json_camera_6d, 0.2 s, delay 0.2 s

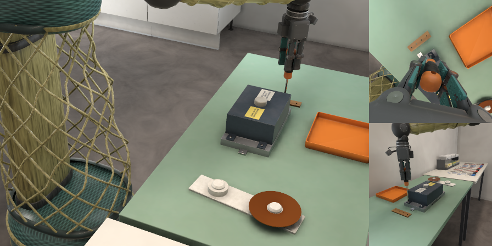R 329 -192 1587, -3 84 54, 27 53 -80, 30. Camera 1701, 3 -84 -54
{"arm": {"position": [0.329, -0.192, 1.587], "rotation": [0.963, -0.124, 0.238, 0.267, 0.531, -0.804], "gripper": 0.030}}

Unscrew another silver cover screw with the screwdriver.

{"arm": {"position": [0.329, -0.192, 1.588], "rotation": [0.872, 0.284, -0.398, -0.488, 0.464, -0.739], "gripper": 0.021}}
